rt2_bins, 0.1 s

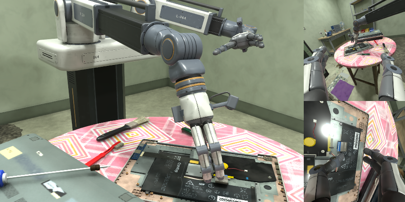R 839 -289 59, 50 -12 -86, 65 -60 46, 46, tips 0 -34 145, 12 29 147, -12 29 147. L 554 159 209, 47 -88 -7, -85 -43 -30, 126, tips 0 75 145, 12 -74 147, -12 -74 147. Camera 1139 -664 367, -74 58 -34, 61 79 0

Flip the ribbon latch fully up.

0 125 131 131 125 125 141 205 128 131 128 128 125 128 128 125 128 128 128 128 128 128 128 0 128 128 128 128 128 128 128 128 128
